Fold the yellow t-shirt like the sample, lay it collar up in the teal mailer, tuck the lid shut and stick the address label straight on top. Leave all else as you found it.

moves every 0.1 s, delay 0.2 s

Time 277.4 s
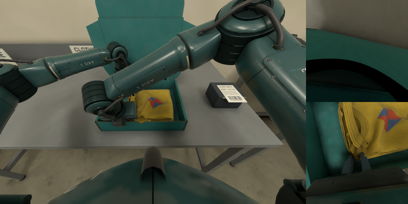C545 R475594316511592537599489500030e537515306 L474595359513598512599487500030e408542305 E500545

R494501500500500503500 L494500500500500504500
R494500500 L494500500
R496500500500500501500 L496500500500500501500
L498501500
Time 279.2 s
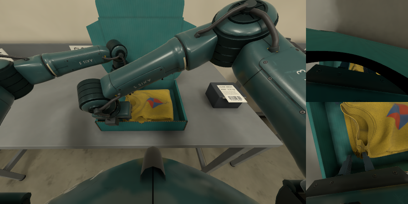C545 R467593317501593538600499501032e535517306 L466594359501599513600499500033e407539305 E500545

R488498500500500503500 L488498500500500503500
R489498500500500502500 L490498500
R492498500500500502500 L493498500500500502500
R496495500 L496495500
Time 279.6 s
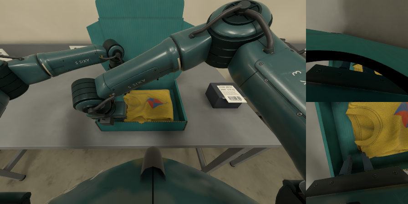C545 R462592317498593538600502500029e533517305 L461594359498599513600502500029e405539304 E500545

R499492500 L499491500
R500489500 L500488500
R501488500 L500488500
R501488500 L501489500
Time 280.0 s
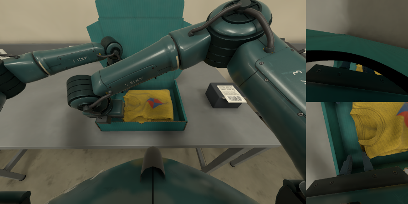C545 R461589317497593538600504500029e533516305 L460590359497599513600503500029e404537304 E500545

R501490500 L501490500
R500491500 L501490500
R501491500 L500491500
R501491500 L501491500
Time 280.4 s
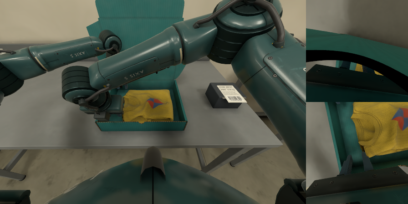C545 R462585317496593538600504501029e534514304 L461586359497599513600503500029e405535304 E500545

R502492500 L502492500
R501493500 L502492499
R501493500 L501493499
R501493500 L501494500
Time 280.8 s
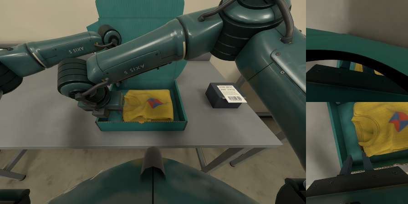C545 R462581317497593538600504501029e535512304 L461582359497599513600503500029e405534304 E500545

R502494500 L502495500
R502496500 L502495500
R501497499 L501496500
R501498499 L500498500
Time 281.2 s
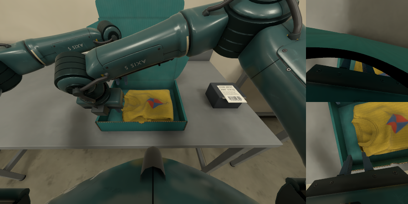C545 R463579317496593538600504501029e536511304 L462580359497599513600503500029e406533304 E500545

R500499500
hold
L500500500
R500500500
R500497500 L500497500e501493500
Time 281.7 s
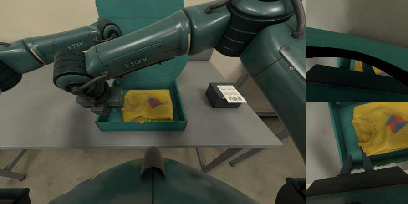C545 R463578317496593538600504501029e537511304 L462579359497599513600503500029e406532304 E500545

R500491500e499490499 L500491500e501487500
R500483500e499482499 L500483500e501482500
R500478500e500478500 L500478499e501479500
R500473500e500476500 L500473500e501476500
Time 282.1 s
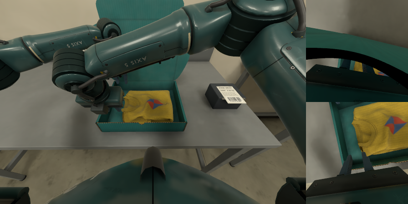C545 R463577317496593538600504501029e536510303 L462579359497599513600503500029e406531304 E500545

R500472500e500476499 L500472500e501475500
R500477500e500478499 L501477500e501478500
R500482500e500481500 L500482500e501481501
R500481500e500481500 L500482500e501481501
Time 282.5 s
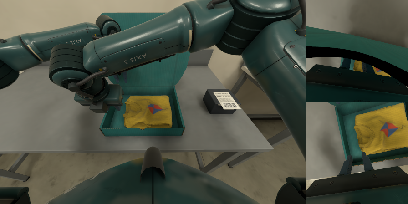C545 R463576317496593538600504501029e537509303 L462577359497599513600503500029e406530304 E500545

R500481500e499481500 L500481500e501481500
R500481500e499481500 L500481500e500481500
R500481500e499481500 L500481500e500481500
R500481500e500481500 L500481500e500481500
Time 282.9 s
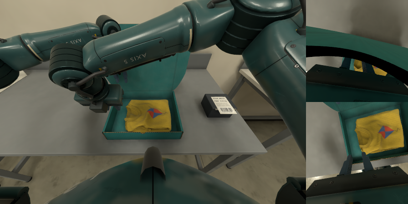C545 R463576317496593538600504501029e537509303 L462577359497599513600503500029e406530304 E500545

R500481500e500481500 L500481500e501481500
R500482500e499481500 L500482500e500481500
R500481500e499481500 L500481500e500481500
R500481500e499481500 L500481500e500481500
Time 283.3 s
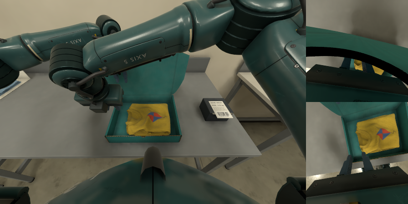C545 R463576317496593538600504501029e537509303 L462577359497599513600503500029e406530304 E500545

R500483500e499482501 L500483500e500482500
R500489500e499485501 L500488500e500485501
Le499493500
R500499500
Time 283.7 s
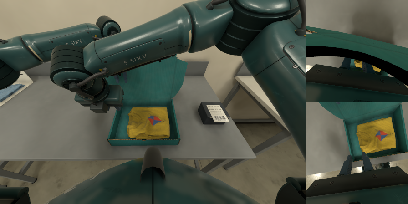C545 R463577317496593538600504501029e536510304 L462579359497599513600503500029e406531304 E500545

hold
hold
L500499500
R501499500 L499499500
